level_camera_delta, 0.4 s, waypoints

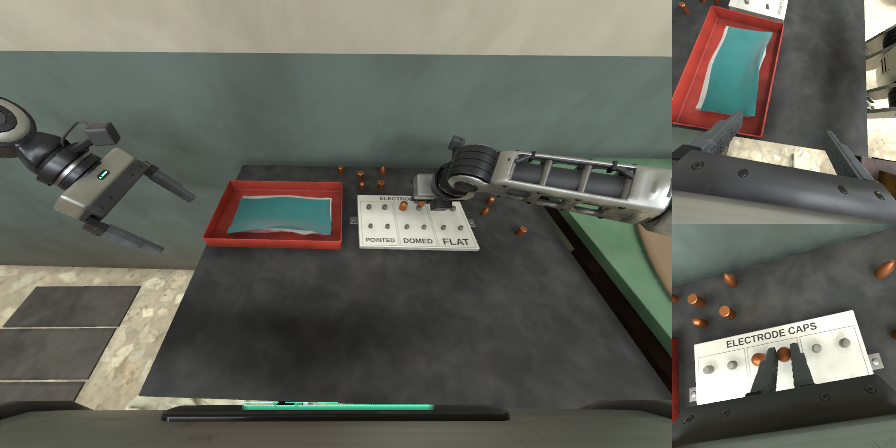R 220 407 397, 1 86 52, 100 0 -2, 19. L -296 313 253, 57 82 -3, -6 0 -100, 109. Base. Head 0 52. Camera 459, 0 79 61, 100 0 0

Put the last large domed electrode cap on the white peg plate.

R500504500500500500481 L500500500 E500499
